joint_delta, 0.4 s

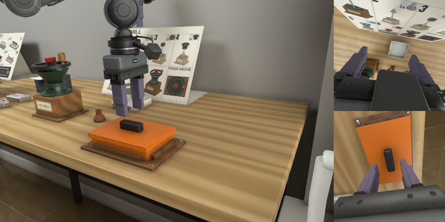R joints 51 72 -101 131 -56 -39 47, 206 -300 102, 0 1 -100, -100 0 0, 48. L joints 39 -17 -21 74 3 -115 24, 568 -13 285, 0 0 -100, 0 -100 0, 94. Torso joints 720. Base. Camera -223 -679 285, 79 51 -33, 53 -85 -5

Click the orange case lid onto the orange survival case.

R555532542588376543604546 B500500500
